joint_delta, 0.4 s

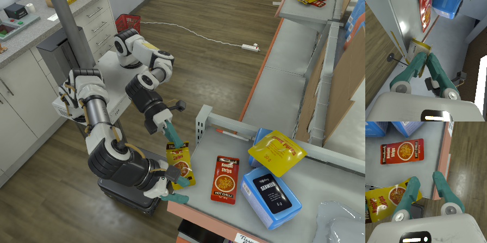R joints 20 43 -30 46 -118 -75 -67, 620 -412 409, 66 27 -70, 37 -93 -1, 24. L joints -20 87 119 60 27 -67 137, 554 -301 414, 82 -46 -35, 30 -17 94, 1. Torso joints 801. Camera 743 -625 961, -30 56 -77, 90 43 -4

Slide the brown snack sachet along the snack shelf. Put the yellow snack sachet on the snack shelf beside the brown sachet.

L500500500500500500500499
